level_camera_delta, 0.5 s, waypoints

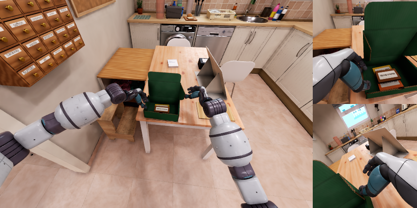R 211 532 583, -63 53 57, 67 0 74, 48, tips 21 24 153, 30 93 155, 6 93 155. L -77 592 541, 50 86 -6, -3 -5 -100, 40, tips 22 -28 153, 30 -88 155, 5 -89 154. Base. Head 4 48. Camera 1425, 0 74 67, 100 0 0

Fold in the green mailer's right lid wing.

R455503519499471499504t501496500i500501500m500500500 L500510500500500500499t495499500i498500500m502499500 B500500500 E500500
